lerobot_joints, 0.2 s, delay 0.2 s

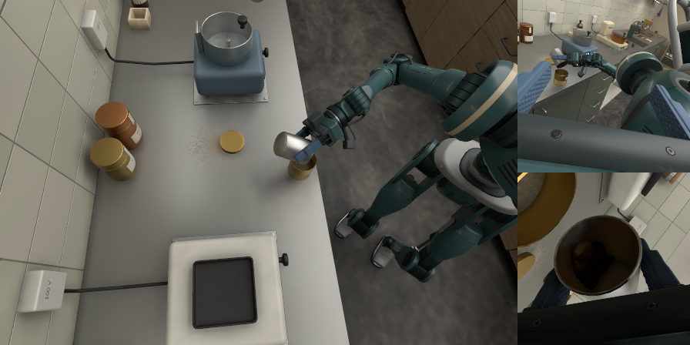R joints -47 35 53 138 -140 39 -118, 358 -486 127, 93 -23 -30, 37 67 64, 66. L joints 60 35 -7 114 -47 78 -12, 317 116 427, -23 -97 -7, -97 22 8, 110. Torso joints 401. Camera 697 -363 771, -33 -22 -92, -64 77 5
{"right_j1.pos": -46.5, "right_j2.pos": 34.5, "right_j3.pos": 52.6, "right_j4.pos": 138.3, "right_j5.pos": -140.1, "right_j6.pos": 39.2, "right_j7.pos": -118.5, "right_grip.pos": 60, "left_j1.pos": 60.0, "left_j2.pos": 35.2, "left_j3.pos": -6.8, "left_j4.pos": 114.1, "left_j5.pos": -47.1, "left_j6.pos": 78.3, "left_j7.pos": -12.3, "left_grip.pos": 100, "t1.pos": 401.2}

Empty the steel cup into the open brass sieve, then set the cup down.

{"right_j1.pos": -43.3, "right_j2.pos": 26.5, "right_j3.pos": 48.4, "right_j4.pos": 138.9, "right_j5.pos": -145.2, "right_j6.pos": 30.9, "right_j7.pos": -128.7, "right_grip.pos": 51, "left_j1.pos": 59.9, "left_j2.pos": 35.2, "left_j3.pos": -6.8, "left_j4.pos": 114.1, "left_j5.pos": -47.1, "left_j6.pos": 78.3, "left_j7.pos": -12.3, "left_grip.pos": 100, "t1.pos": 401.3}
